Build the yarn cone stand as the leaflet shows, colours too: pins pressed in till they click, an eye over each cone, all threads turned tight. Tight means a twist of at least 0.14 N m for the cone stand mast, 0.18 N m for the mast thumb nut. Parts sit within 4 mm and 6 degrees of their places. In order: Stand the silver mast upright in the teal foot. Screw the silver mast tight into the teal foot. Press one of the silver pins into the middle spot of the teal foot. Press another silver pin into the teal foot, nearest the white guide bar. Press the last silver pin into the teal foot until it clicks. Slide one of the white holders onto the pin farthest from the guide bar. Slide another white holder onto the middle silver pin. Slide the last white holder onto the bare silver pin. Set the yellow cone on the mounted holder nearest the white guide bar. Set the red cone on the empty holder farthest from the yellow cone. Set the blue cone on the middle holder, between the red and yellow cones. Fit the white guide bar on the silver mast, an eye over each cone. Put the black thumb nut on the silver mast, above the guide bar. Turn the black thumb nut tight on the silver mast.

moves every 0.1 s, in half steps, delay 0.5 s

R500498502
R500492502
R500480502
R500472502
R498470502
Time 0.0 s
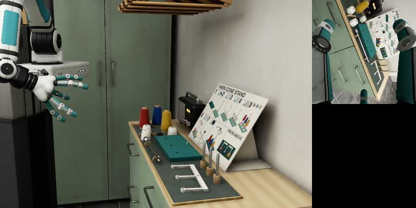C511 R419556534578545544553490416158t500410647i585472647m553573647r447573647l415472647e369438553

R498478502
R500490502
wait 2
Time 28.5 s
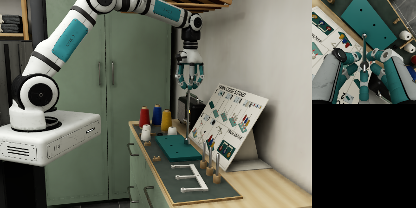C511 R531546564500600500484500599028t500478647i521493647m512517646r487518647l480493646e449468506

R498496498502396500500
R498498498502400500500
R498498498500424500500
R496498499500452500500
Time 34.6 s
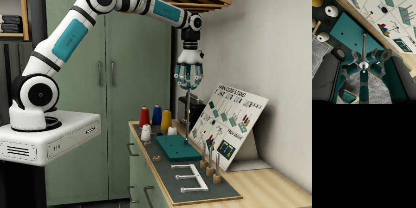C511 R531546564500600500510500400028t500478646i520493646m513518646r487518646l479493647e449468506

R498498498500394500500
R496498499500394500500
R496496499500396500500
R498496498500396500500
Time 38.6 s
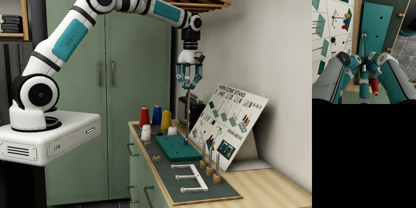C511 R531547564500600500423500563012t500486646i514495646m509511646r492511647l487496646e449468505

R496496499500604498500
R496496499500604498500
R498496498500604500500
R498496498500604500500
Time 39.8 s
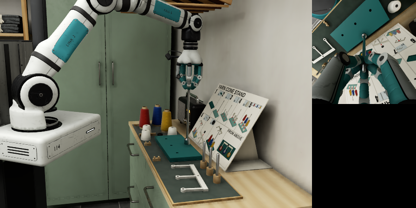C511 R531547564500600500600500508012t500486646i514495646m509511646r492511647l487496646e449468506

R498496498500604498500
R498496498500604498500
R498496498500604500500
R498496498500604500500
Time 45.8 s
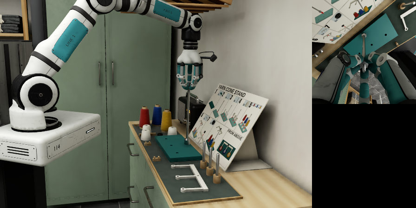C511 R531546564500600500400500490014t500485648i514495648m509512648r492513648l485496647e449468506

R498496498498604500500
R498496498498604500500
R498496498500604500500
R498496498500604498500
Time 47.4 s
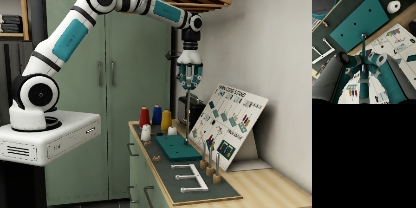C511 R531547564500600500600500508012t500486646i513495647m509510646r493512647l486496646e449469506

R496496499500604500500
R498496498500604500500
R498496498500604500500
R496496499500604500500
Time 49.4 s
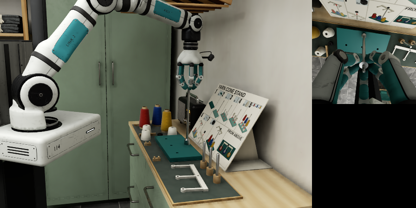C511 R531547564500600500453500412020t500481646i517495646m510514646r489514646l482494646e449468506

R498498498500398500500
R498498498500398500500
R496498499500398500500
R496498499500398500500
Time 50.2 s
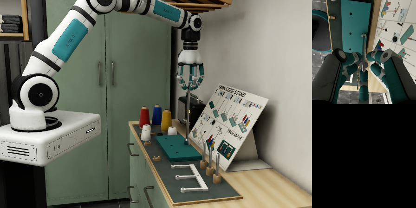C511 R531547564500600500587500451028t500479647i520493647m513518646r487518647l479493647e449468506

R498496498500398500500
R498498498500398500500
R498498498500398500500
R496498499500398500500
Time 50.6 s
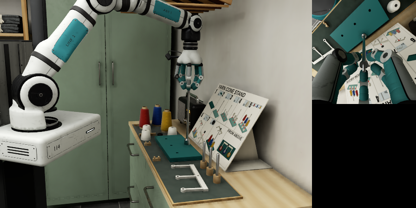C511 R531547564500600500596500526028t500479647i520493647m513518646r487518647l479493647e449468506

R496498499500398500500
R498498498500398498500
R498498498502398498500
R496496499500398500500
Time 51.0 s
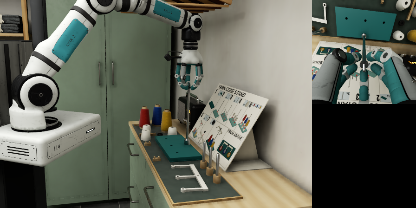C511 R531547564500600500550500587028t500479647i520493647m513518646r487518647l479493647e449469506

R498496498500398500500
R498498498500400500500
R498498498500420500500
R496498499500446500500
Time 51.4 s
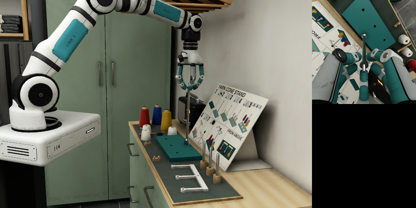C511 R531547564500600500475500597028t500479647i520493647m513518646r487518647l479493647e449468506

R496498499500472500500
R498498498
hold
hold
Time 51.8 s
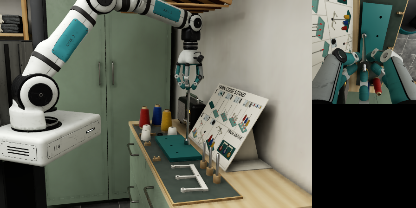C511 R531547564500600500414500552028t500479647i520493647m513518646r487518647l479493647e449468506

R498498498500504500500t500502500i499500500r502498500l501501500
R496498499500506500500t500505500i495501500m498497501r504496500l505502500
R496498499500506500500t500505500i495502500r504495500
R498496498500508498500t500506500i495502500m497496500r504495499l505502500
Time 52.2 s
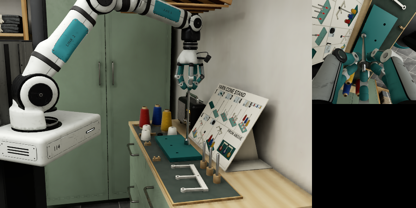C511 R531547564500600500404500528028t500479647i520493647m513518646r487518647l479493647e449469506

R498496498500518498500t500506499i494502499m496495499r504494499l506502499
R496498499502532500500t500506500i494502500m496495500r502496500l505502500
R496498499502562500500t500500499i499500499r500499499
R498498498500590500500t500504498i495502497m497497498r503494497l505501498
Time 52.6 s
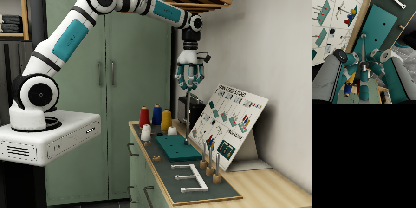C511 R531547564500600500405500530025t500481647i519494647m513518647r488516647l480494647e449469506

R498500498500600500500t500510494i487505492m493490492r508487491l513503492
R498500498500602500500t500516491i480508487m488485487r513481487l520505486
R496498499500604500500t500517490i478508485m487483486r513481485l521506485
R496498499500604500500i479508486
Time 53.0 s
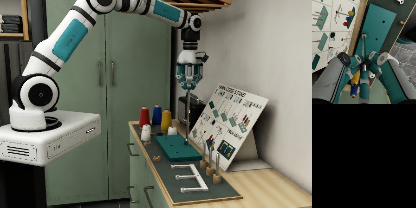C511 R531547564500600500410500544015t500485648i515495648m510513647r491513648l485496647e449468506

R496496499500604500500m487484487l520505487
R496496499500604500500i480509486r512481486
R498496498500604500500l520504487
R498496498502602500500
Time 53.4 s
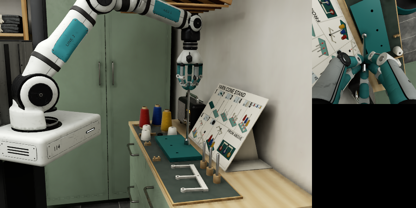C511 R531547564500600500462500592013t500486647i514495647m509512647r492512647l487496647e449468506

R498496498502602500500
R496496499500604500500
R498496498500604500500
R498496498500604500500
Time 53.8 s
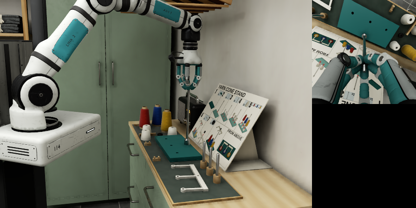C511 R531547564500600500539500592012t500486647i513495647m509511646r492512647l487497646e449468506

R498496498500604500500
R498496498500602500500
R498496498500602498500
R498496498500604498500
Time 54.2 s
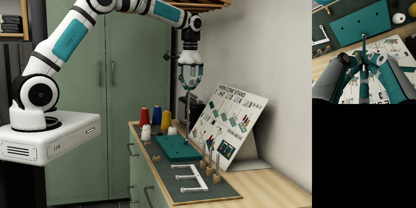C511 R531547564500600500593500538012t500487647i513495647m509511646r492512647l487496646e449468506

R498496498500604500500i480509486m486485487l520504487
R498496498500604500500
R498498498500604498500i481512486m485485486r510480486l521501487
R498496498500600498500m483487487r508479487l521498488
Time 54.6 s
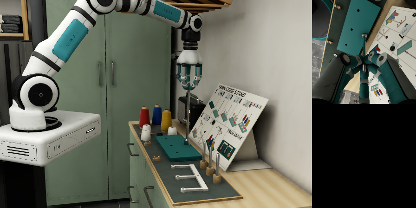C511 R531547564499600500592500461012t500486647i513495647m509511646r492512647l487496646e449469506

R498496498500580500500i482515487m481489487r505478487l522495488
R500496498500556500500i483517487m479490487r503477487l522493488
R497496496500530500500i485518487m479492487r501476487l522491487
Ri485519487m478492488r501475487l523489487
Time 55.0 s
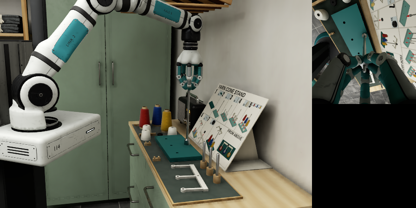C511 R531547564499600500538500407012t500486647i512493646m511510646r495513647l487499646e449469506

hold
Rt501516491i485521487m477493488r500474487l523488487
Rt501512493i487514490m484492490r503481490l519494490
R498494498t500504498i496505497m494498497r501493497l506498497
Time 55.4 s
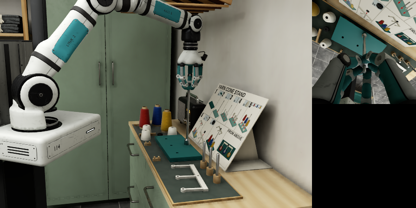C511 R531547565500600500479500402012t500487647i510491646m513507645r498514646l487501646e449469506

Rt500499500i500500499m500501500r501500500l500501500
R498494498i501500500m500501500r499500500l499501500
R498492498r499500500
R498492498t500500499i500500499m500501499r499500499l500499499
Rt500498499i502500499m501503499r498502499l498499499
Rt500493499i506500500m502507500r493505499l494496499
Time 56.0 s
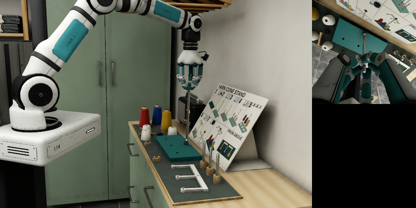C511 R531547565499600500476500403014t500486647i512491646m513508646r498515647l486500646e449469506

Rt500491499i508501500m502510501r491505500l492494500
Rt500494500i507501501m501508502r492503501l494494501
Ri505501500m500505501r495501501l497496501
R496494499502500500500i503501500
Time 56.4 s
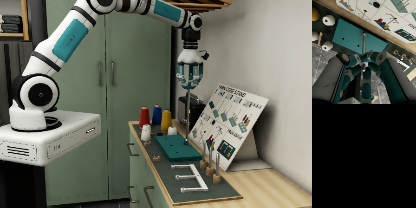C511 R531546564500600500475500403017t500484647i513490646m514509645r497516647l484500646e449469506

R497478496510500500500m499501500r498500500
R495464493519500503500t500502500i499501500m498499500r500498500l501500500
R484464481518498501500t500503499i497502499m497498499r502496499l503501499
R469474465514498497500t500506497i492503496m494493496r506492496l509502496
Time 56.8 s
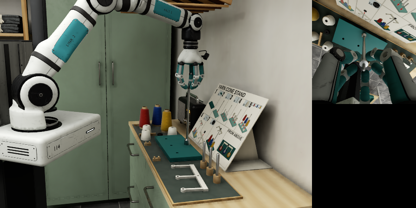C511 R531546564500600500475500403031t500476646i521491646m515518646r488520646l477494646e449469506

R450494448507496495500t500500501i501500500m500501500r500499500l500499500
R439512432501494492500t500502499i497501499m498497499r502497498l503501499
R443524421498494488500t500498501i504499502m502503502r497503502l497499502
R458530414498494488500i502500502
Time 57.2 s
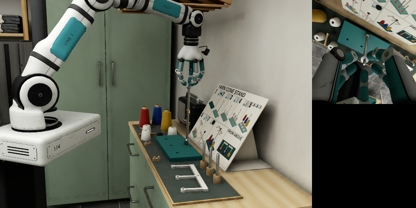C511 R531541564499600509475508404031t500477647i522492646m514519646r487519647l477493646e448467503

R488534413496494491500r498503502
R519536413496494491500t500499501m501501501
R544536421496494489500
R556536427496494489500
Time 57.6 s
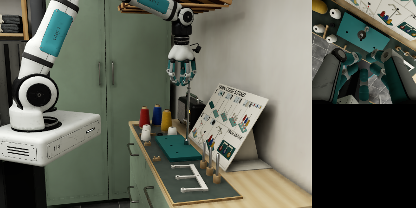C511 R520542552503599513479513403023t500479646i519494645m511516645r489515645l481494645e435458493

R561540434496494489500
R560548440496496489500
R553560447495496487500
R543572456497494486500
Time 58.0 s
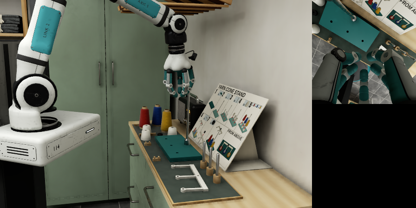C511 R521549533511599512485513402028t500478646i521493647m513518646r487517647l480493646e426454485

R529580468498494488500
R517582481496494489500
R507568493496496491500
R500548498499498492500
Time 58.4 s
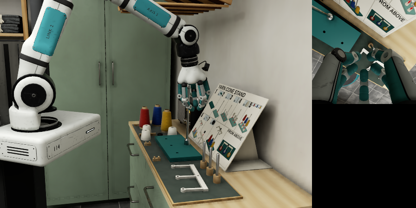C511 R535560519519598510490512401028t500478647i521493647m513518647r487518647l480493646e433456484

R496524499
hold
hold
hold
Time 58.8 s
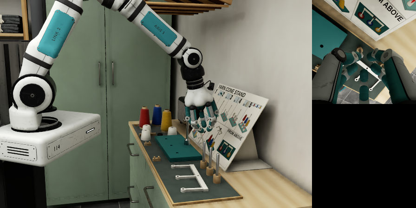C511 R541577513526596508495510401028t500478647i521493647m513518647r487518647l480493646e442459485

R498510498
R498524498
R498534498
R498534498t500502500i498500500m499498500r501498500l501500501
R496528499t500505500i495501500m497496500r503496500l504501501
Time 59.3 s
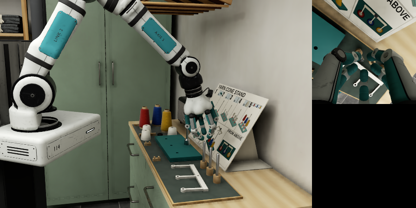C511 R541582513528596508496510401028t500478647i521493647m513518647r487518647l480493646e445461486

R498520498t500505500m497496500
Rt500505500i495502500m497496500r503495500l506502500
Rt500505500i494502500m497495500r503495500l506502499
Rt500505500i494502500m497495500r503495500l506502499
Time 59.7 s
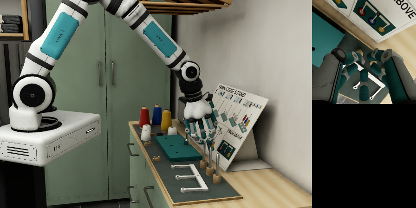C511 R541587513528596508496510401028t500478647i521493647m513518647r487518647l480493646e447462487

Rt500505500i494502500m496495500r504495500l506502500
Rt500505500i494502500m496495500r504495500l505502500
Rt500506499i495501499m496495499r504495499l506502499
Rt500502499i496501498m496495499r502497498l503501498
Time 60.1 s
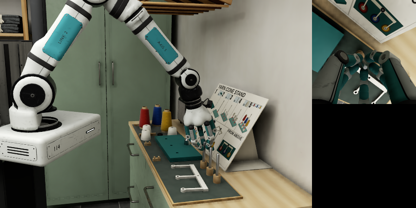C511 R541592513528596508496510401019t500483647i517494647m510514647r490514647l483494647e450464487

Rt500511492i482506488m490486488r511485488l516505489
R498500500t500521485i470510476m482475476r518475476l529509477
Rt500527479i463512466m478470466r523469466l536512467
Ri464512467m478471468r522470468l535512469
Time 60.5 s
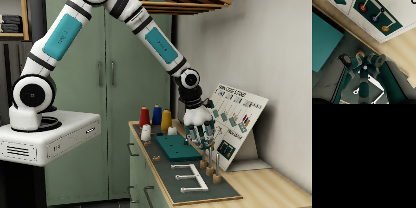C511 R541592513528596508496510401008t500488647i512496648m507510648r493510648l489496648e450464487

Rr521471469
R498486498t500526481l533511470
R498466498i464511467
R487450508500496500500
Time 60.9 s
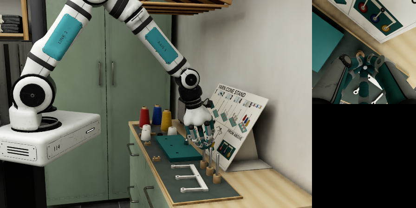C511 R541592513528596508496510401004t500489646i510497647m506508647r494508647l491497647e450464487

R468444526498490502500
R448456548498486502500
R432478563498482502500
R424494571499480504500
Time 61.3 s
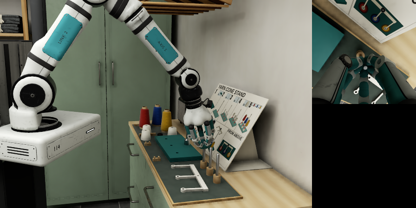C511 R541591513528596508496510401003t500490646i510497647m506508647r495507646l491497646e450464487

R422500573499480504500
R429502580499480504500
R443504588499480504500
R466508594499480504500
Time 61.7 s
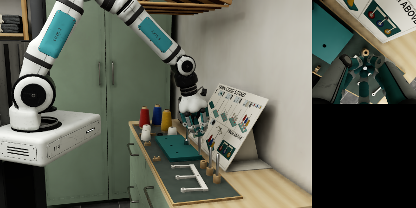C511 R535581519527596509502509400003t500490646i510497647m506508647r495507646l491497646e441459487

R493512595501480504500
R503514583501482504500
R494516558501488504500
R490512532502492502500
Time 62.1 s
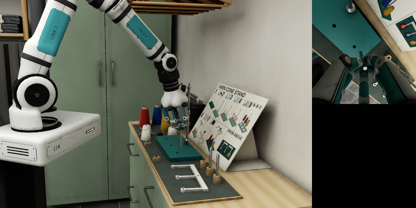C511 R519581536523597511517507402003t500490646i510497647m506508647r495507646l491497646e434457490

R492504512
R498498500
Ri464510468m479470468r521471470
hold
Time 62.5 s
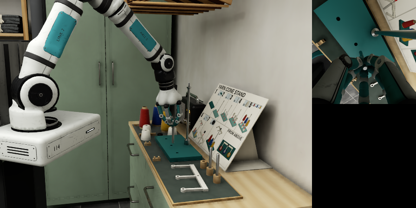C511 R515584556518597513531506405003t500490646i510497647m506508647r495507646l491497646e438461499

R498500498
R500504498
R500506498
R500508498
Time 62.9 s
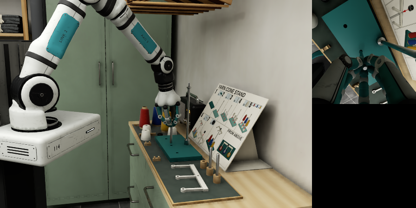C511 R514586560517598514534507406003t500490646i510497647m506508647r495507646l491497646e439462501

R498508498
R498506498
R498506498500500498500
R498508498
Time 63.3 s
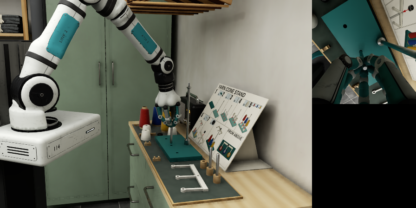C511 R514586560517598514534508406003t500490646i510497647m506507647r495507646l491497646e440462502

R498510498
R498516498
R498520498t500525481i464510467l533510471
R498524498
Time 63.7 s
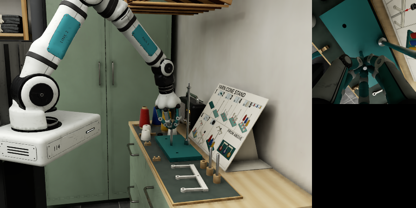C511 R514588560517598514534508406003t500490646i510497647m506507647r495507646l491497646e441463502

R497524496
R497516496i464512468r521471469l534512470
hold
hold
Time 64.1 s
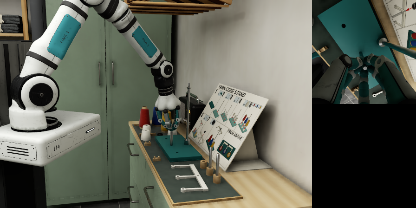C511 R514590560518597514534507406003t500490646i510497647m506507647r495507646l491497646e441463503

R498508498
R498502498t500520487i471509478m482477478r517477478l527509479
R498500498t500507496i489503494m493491494r506491494l510503494
R500500498t500499500i500499500m501500500r500499500l501500500
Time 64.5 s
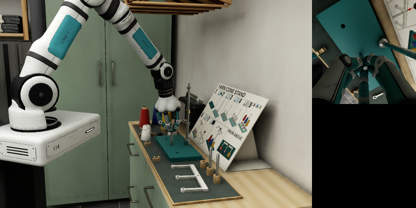C511 R514591561518597514534507406003t500490646i510497647m506507647r495507646l492497646e442464504

R500498498r500500499l500500499
R498498498t500500499i500500499m500500499r500500499l500500499
R498498498t500500499i500500499m500500499r500500499l500500499
R498496498t500498499i502500499m501502499r499502499l498500499
Rt500493499i507498499m504507499r495507499l493498499
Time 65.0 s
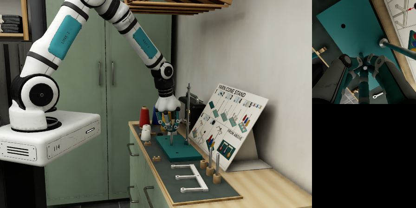C511 R514591561518597514534507406004t500489646i511497647m506508647r494508647l491497646e442464504

Rt500488499i510497498m506509499r493510499l488497499
Rt500492501i508498500m505507500r494508501l491497501
Rt500497501i504499500r497504501
R498494498m501502501
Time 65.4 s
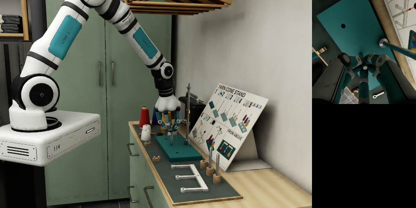C511 R514591561518597514534507406009t500487646i513496648m508509647r493509647l489496646e442464503

R498478498
R499458494
R497448470498498498500
R495450442497498496500
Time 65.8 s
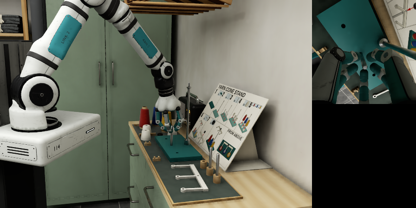C511 R514591561518597514534507406028t500477646i521494646m513517646r487518646l479493646e442464503

R497470415497496494500
R506492399495496495500
R522502396493496495500
R539504401493496495500
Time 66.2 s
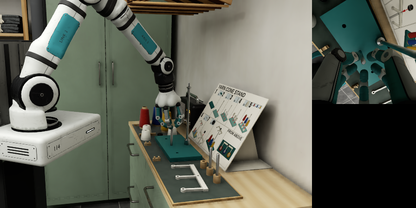C511 R514585560518597514535507406029t500478646i521493646m513518647r487518646l479493647e440462502

R550504405495496495500
R556504408495496495500
R561504409493496493500
R563504413493496493500
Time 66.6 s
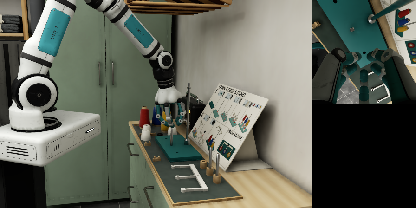C511 R515580540521597512537503407029t500478646i521493646m513518647r487518646l479493647e433457492

R564502417495496495500
R559502424495496495500
R548502438495498495500
R533500457495498495500
